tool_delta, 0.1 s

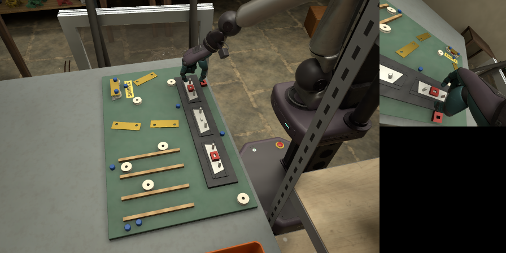R 18 662 819, 1 100 2, -100 1 -4, 24, tips 15 20 125, 16 74 125, 6 44 74, -10 41 63, -22 40 58. Base. Camera 737, 1 75 66, 100 -1 0

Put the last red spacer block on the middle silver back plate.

R495494499501497525499t500500500i500500500m500500500r500500502l500500502
